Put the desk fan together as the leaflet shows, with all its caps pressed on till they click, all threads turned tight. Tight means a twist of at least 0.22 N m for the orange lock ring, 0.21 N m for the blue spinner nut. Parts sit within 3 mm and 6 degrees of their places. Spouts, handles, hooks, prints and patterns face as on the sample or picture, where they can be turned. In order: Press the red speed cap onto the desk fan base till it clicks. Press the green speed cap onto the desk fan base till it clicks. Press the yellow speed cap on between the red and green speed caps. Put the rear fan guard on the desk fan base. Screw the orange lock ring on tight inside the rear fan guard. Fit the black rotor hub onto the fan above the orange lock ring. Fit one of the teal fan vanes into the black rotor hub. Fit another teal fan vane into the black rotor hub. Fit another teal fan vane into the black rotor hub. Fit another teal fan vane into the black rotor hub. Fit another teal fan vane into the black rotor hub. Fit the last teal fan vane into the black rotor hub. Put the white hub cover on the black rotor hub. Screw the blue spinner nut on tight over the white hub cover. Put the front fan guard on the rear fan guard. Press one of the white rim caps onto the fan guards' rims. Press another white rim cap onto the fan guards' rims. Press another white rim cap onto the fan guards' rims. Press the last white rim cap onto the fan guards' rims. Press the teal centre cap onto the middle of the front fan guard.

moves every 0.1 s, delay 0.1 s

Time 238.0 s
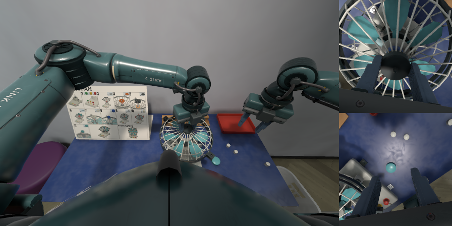C548 R575588311500600500587500450047e631542261 L518594314501600500594499534042e444529311 E500548

L500506500
L500505500
hold
L500501500500501500500
hold
hold
L500500500500500500500
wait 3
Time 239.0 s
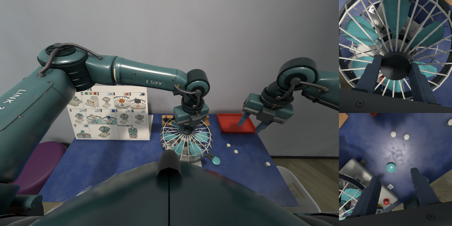C548 R575588311500600500587500450047e631542261 L518596314501600500594499534042e444531311 E500548

R503512500500508500487 L500501500500500500515
R507526501500518500500
R511541501500528500500 L500501500
R514551502500535500500 L500498500
R516556501500538500500 L499487500
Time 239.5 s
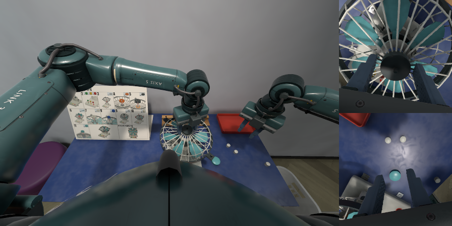C548 R579602311500600500566500425034e631544258 L518597314501600500594499534057e444531311 E500548

R516556501500539500500 L496475500
R514551501500536500500 L484470500
R511542501500530500500 L470471499
R508530501500521499500 L454479498
R506520501501514499500 L442489498
